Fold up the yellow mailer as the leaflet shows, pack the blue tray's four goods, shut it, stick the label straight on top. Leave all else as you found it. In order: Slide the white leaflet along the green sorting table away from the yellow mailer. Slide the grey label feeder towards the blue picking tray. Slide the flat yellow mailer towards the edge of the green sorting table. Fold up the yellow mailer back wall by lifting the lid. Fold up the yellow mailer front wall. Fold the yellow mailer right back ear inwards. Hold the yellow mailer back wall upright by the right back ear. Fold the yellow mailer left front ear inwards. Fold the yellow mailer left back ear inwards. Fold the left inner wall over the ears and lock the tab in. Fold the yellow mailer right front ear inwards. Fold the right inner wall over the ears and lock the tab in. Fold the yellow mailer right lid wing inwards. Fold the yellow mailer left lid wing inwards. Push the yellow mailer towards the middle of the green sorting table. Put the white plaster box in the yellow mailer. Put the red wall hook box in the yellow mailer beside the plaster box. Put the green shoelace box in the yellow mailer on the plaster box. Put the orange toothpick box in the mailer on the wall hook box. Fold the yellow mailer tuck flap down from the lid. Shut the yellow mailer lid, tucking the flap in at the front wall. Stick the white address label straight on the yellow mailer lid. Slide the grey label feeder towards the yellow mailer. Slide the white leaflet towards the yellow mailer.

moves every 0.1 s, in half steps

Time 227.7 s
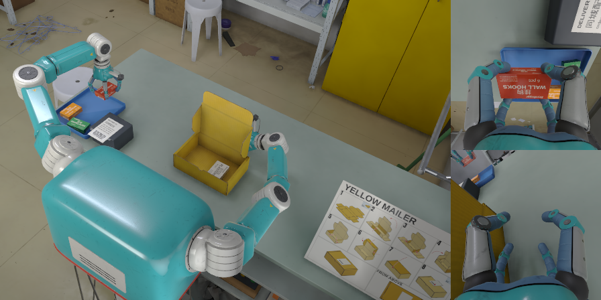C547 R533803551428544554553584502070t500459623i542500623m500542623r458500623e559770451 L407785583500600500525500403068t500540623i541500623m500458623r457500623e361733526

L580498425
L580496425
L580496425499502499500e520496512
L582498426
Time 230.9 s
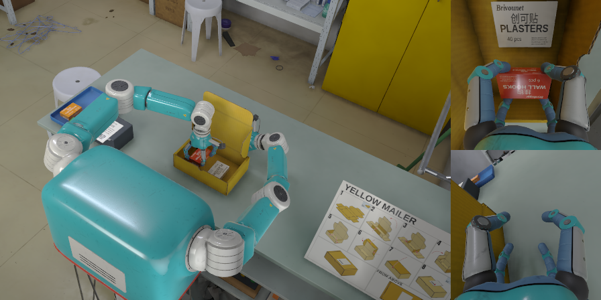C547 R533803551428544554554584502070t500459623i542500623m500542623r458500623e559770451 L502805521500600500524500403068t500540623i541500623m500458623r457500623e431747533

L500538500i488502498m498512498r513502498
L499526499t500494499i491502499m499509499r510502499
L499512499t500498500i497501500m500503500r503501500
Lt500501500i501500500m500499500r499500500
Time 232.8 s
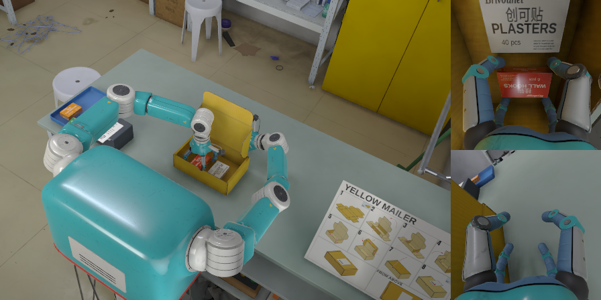C547 R533803551428544554554584502070t500459623i542500623m500542623r458500623e559770451 L502811522500600500524500403089t500551623i551500623m500449623r448500623e431751533

L499478499
L499456499
L499428496
L494412491t500495500i496500500m500504500r503500500
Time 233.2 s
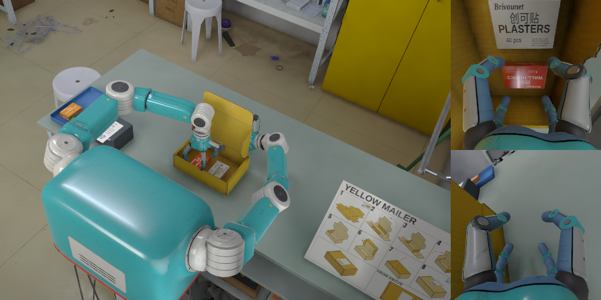C547 R533803551428544554553584502070t500459623i542500623m500542623r458500623e559770451 L502803521500600500524500403089t500551623i551500623m500449623r448500623e430746533

L488416481r504500500
L478434469i496500500m500504500r504500500
L461458468t500499500
L442476475t500496499i492500499m500508499r508500499
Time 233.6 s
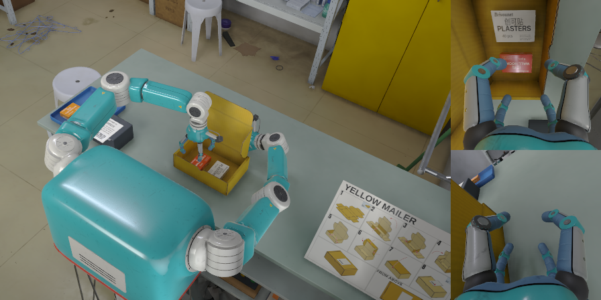C547 R533803551428544554553584502070t500459623i542500623m500542623r458500623e559770451 L497789516500600500524500403081t500547623i547500623m500452623r452500623e427739535

L421486502t500501500i497500500m500503500r503500500
L406490527t500501500i501500500m500499500r500500499
R499496499 L400494547t500501500i503500500m500497500r498500500
L403496555m500498500r498500500
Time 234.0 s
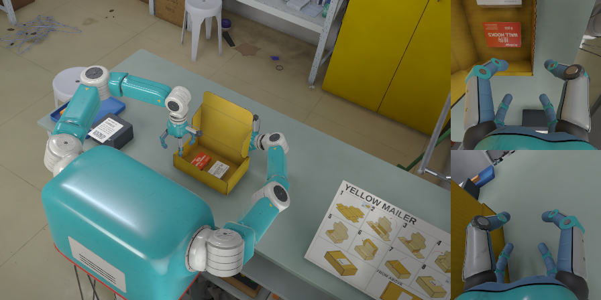C547 R533803551428544554553584502070t500459623i542500623m500542623r458500623e559770451 L479787521500600500524500403078t500546623i545500623m500454623r455500623e408738538

L403496558500496500500
L404496557500490500500
L409498547500478500500
L416498537501468501500e418484479
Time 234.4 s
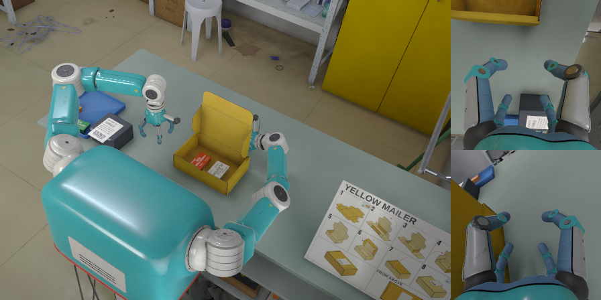C547 R533803551428544554554584502070t500459623i542500623m500542623r458500623e559770451 L458787533501600500532500405078t500546623i546500623m500454623r454500623e386736536

L423496530501462501500e427478476
L430496526500460500500
L432496524499462501500
L432496524500462500500
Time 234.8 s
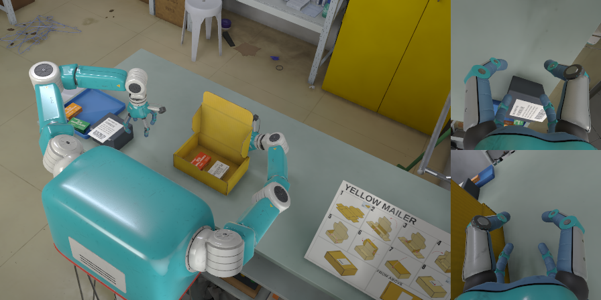C547 R533803551428544554554584502070t500459623i542500623m500542623r458500623e560770451 L445787539500600500554500416078t500546623i546500623m500454623r454500623e371733531

L433496523500460500500
L432498522500460500500
L433498523500462500500
L433496523500462500500
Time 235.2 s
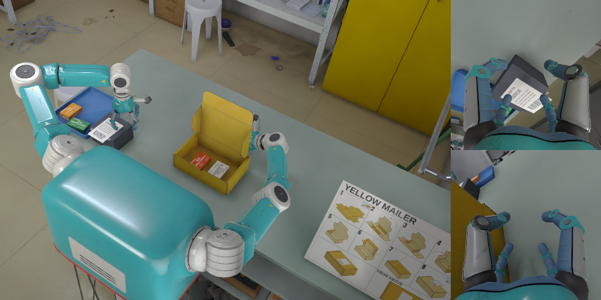C547 R533802551428544554554584502070t500459623i542500623m500542623r458500623e560770451 L429787545500600500578500438078t500546623i546500623m500454623r454500623e359730524

L432496524500460500500
L430496523500460500500
L432498522500462500500
L433496523500462500500
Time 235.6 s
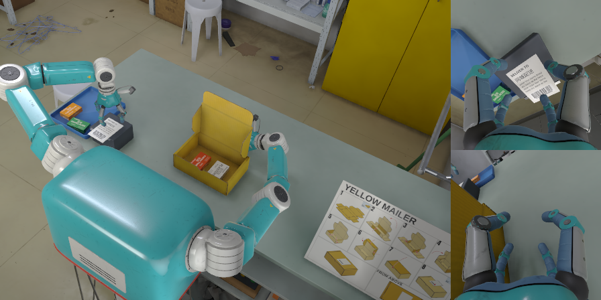C547 R533802551428544554554584502070t500459623i542500623m500542623r458500623e560770451 L414787550500600500593500463078t500546623i546500623m500454623r454500623e350726516

L432496524500462500500
L430496523500462500500
L432498522501460501500
L433498523501460501500
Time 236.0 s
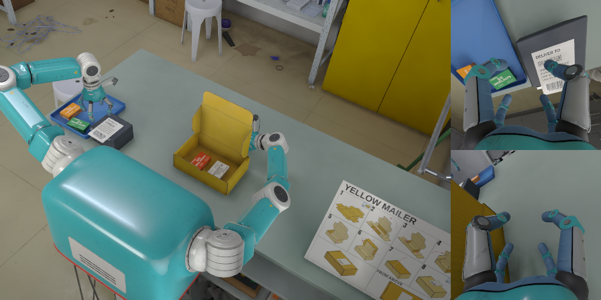C547 R533802551428544554554584502070t500459623i542500623m500542623r458500623e560770451 L400787555500600500600500492078t500546623i546500623m500454623r454500623e345723509

L433498523500462500500
L433500523500464500500
L430516523500468500500
L433532523500476500500
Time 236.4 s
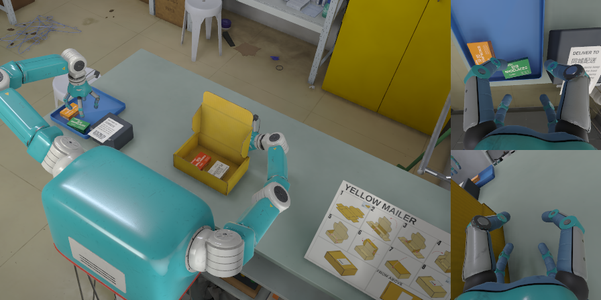C547 R533802551428544554554584502070t500459623i542500623m500542623r458500623e560770451 L385788561500600500598500519078t500546623i546500623m500454623r454500623e342721505

L449540519500488500500
L466538514
L483522505
hold
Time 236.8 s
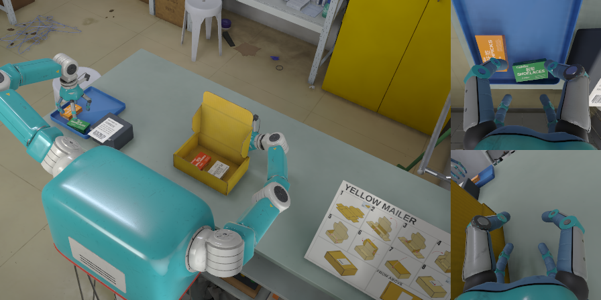C547 R533803551428544554554584502070t500459623i542500623m500542623r458500623e560770451 L377796564500600499597500524078t500546623i546500623m500454623r454500623e341722505

hold
hold
L501504496506494497500t500496500i496500500m500504500r504500500
L502510493510488496500t500495500i495500500m500505500r505500500
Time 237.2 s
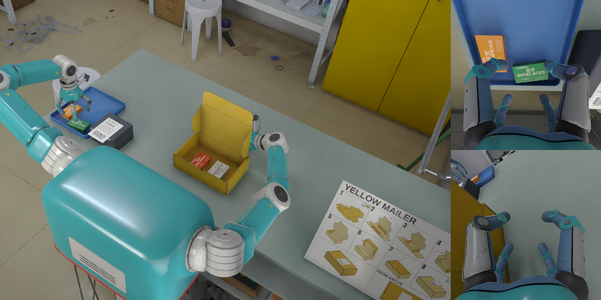C547 R533803551428544554554584502070t500459623i542500623m500542623r458500623e560770451 L378797564501600502596498527075t500544623i545500623m500455623r455500623e341721504

L502518487516482493500t500495500i495500500m500505500r505500500
L503526486519480490500t500495500i495500500m500505500r505500500
L503532489516484493500t500496500i495500500m500505500r505500500
L502534493509490494500t500497500i495500500m500505500r505500500
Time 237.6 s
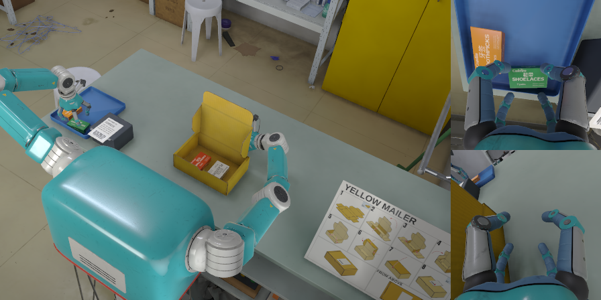C547 R533802551428544554554584502070t500459623i542500623m500542623r458500623e560770451 L378803562505599514592490538064t500538623i539500623m500461623r461500623e339719500

L501530496i498500500m500502500r502500500
L500524500t500497500i495500499m500505499r505500499
L501512504t500499500i499500500m500501500r501500500
L503504506i501500500m500499500r499500500
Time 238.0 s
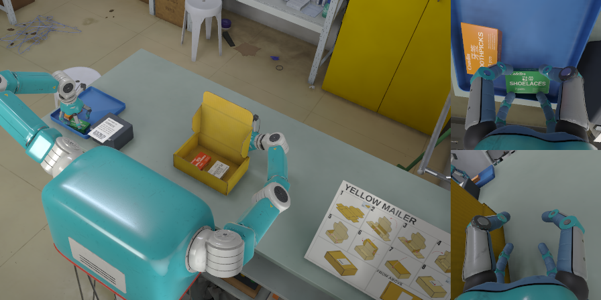C547 R533802551428544554554584502070t500459623i542500623m500542623r458500623e560770451 L379807562506599514591489539059t500536623i536500623m500464623r464500622e339720501

L505502511i502500501
L505502514t500501500m500499501r498500501
L507502516m500499501
L505502514
